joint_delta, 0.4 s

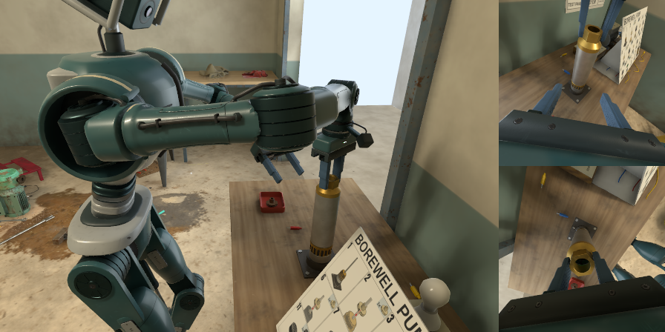R joints 101 21 -102 83 -79 84 -68, 507 -71 263, 0 0 -100, -78 -62 0, 40. L joints 55 54 -75 127 -132 36 22, 430 47 221, 45 -70 -55, -84 -54 0, 72. Torso joints 454. Base. Camera 268 -746 633, 6 90 -44, 100 -6 1

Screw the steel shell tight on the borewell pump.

R516495475499516481999460 L499500499498500498499500 B500500500
